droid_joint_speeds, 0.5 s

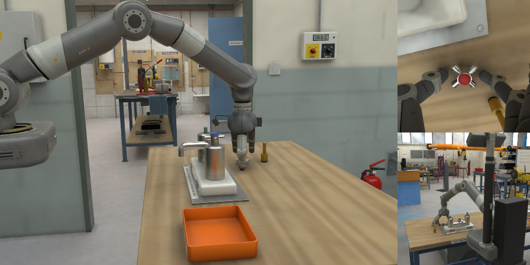R joints 2 57 11 66 -26 66 -75, 763 62 26, 3 5 -100, 42 90 6, 53, tips 0 -39 175, 30 112 167, 0 37 178, -30 112 167. Torso joints 791. Camera 304 -1018 349, 27 95 -19, 96 -28 -3

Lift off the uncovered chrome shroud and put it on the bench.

[-0.05, -0.35, -0.07, 0.08, -0.02, 0.32, 0.17, 0.54, 0.000, 0.016, 0.002, 0.000, 0.016, -0.013, 0.000, 0.000, 0.000, 0.000, 0.017, -0.014, 0.000]
